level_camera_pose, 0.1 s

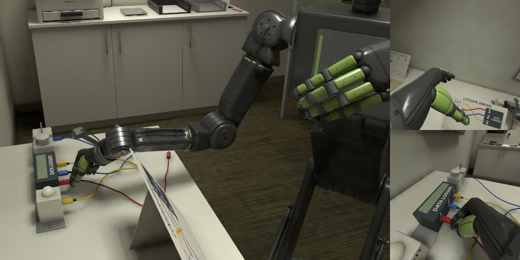R -332 679 1019, -50 84 -22, -38 2 92, 0, tips 13 42 124, 17 52 126, 7 45 63, -10 43 56, -22 42 51. L 189 225 591, -66 64 39, 62 17 77, 96, tips 15 12 123, 21 -106 124, 4 -106 125, -13 -107 122, -28 -104 102. Base. Camera 719, 1 45 89, 100 -2 0
R417670505450584478462502592000t500500500i500500500m500500500r500500500l500500500 L547556398434564539562517577096t500500500i500500500m500500500r500500500l500500500 B500500500

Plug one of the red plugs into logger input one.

R415668503449583477461502592000t504520491i504477489m500499500l501499501 L547556397434564539562517577096
